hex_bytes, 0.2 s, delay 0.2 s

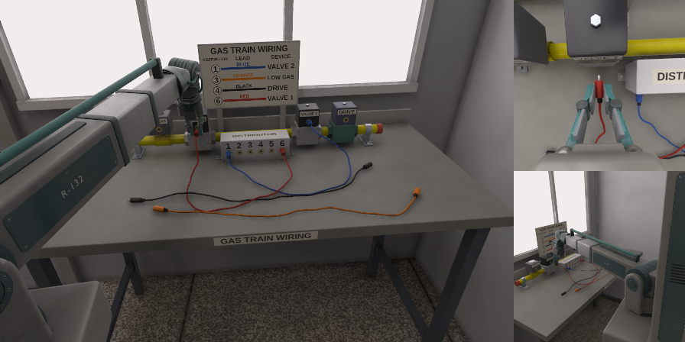R -208 439 1005, -3 92 40, 100 0 7, 14. Base. Camera 558, -1 51 86, 100 3 0

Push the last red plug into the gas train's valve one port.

8907FE832800800800FFF800800800
